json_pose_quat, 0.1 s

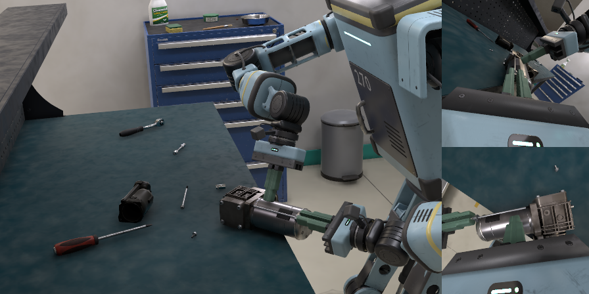R 373 83 86, 32 30 -90, 71 -70 2, 0. L 318 178 69, 71 -71 1, -66 -65 37, 7. Base. Camera 655 1385 697, -13 -93 -34, -99 15 -5
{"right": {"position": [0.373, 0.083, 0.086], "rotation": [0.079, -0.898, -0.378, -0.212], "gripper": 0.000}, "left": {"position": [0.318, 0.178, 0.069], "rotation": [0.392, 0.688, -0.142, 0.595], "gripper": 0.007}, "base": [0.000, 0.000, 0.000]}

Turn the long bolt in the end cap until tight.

{"right": {"position": [0.373, 0.082, 0.075], "rotation": [0.076, -0.900, -0.378, -0.205]}, "left": {"position": [0.320, 0.180, 0.067], "rotation": [0.474, 0.700, -0.045, 0.532], "gripper": 0.022}}
